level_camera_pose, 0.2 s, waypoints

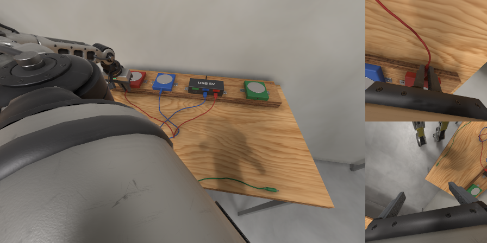R 354 32 19, 0 100 0, -60 0 80, 110. L -279 448 560, 4 96 27, -99 0 15, 10. Base. Head 53 52. Camera 509, 0 79 62, 100 0 0
R589508255500600500440500580110 L430612390504596527401500515010 B500500500 E500500

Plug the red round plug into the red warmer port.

L431612392504596527401500515000
